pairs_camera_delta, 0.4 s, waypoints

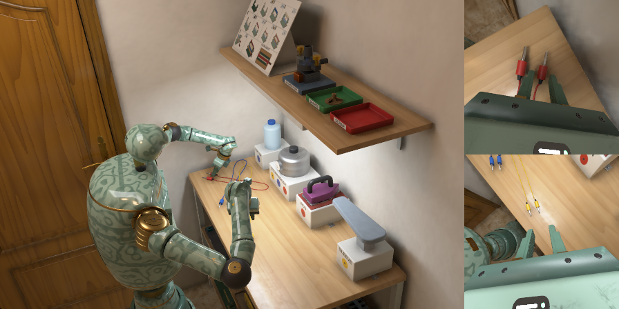R 58 236 1685, 18 51 84, 98 -5 -18, 30. L -88 92 2332, -34 69 63, 40 -51 77, 30. Base. Camera 2166, -9 -85 -52

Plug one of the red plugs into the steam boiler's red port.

R: position x=+0 y=+0 z=+0 rotation rx=+0.8 ry=-0.4 rz=+0.0 | L: position x=-4 y=+9 z=+8 rotation rx=+0.0 ry=+0.1 rz=+0.0 | base forward=+0 left=+0 turn_left=+0.0
